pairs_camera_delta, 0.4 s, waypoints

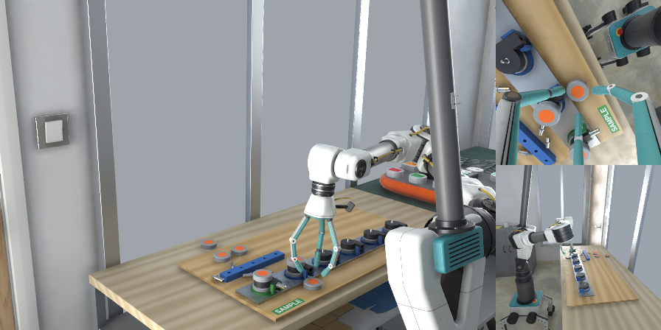R 174 271 1496, -8 97 21, -30 18 -94, 55, tips 0 -34 199, 29 17 199, -30 17 200. Base. Camera 742, 1 -96 -28

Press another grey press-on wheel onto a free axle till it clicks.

position x=-1 y=+31 z=+10 rotation rx=+1.9 ry=+0.5 rz=-1.8 grip=+2 thumb thumb_x=+0 thumb_y=-1 thumb_z=+0 index index_x=+1 index_y=+1 index_z=+0 middle middle_x=-1 middle_y=+1 middle_z=-1
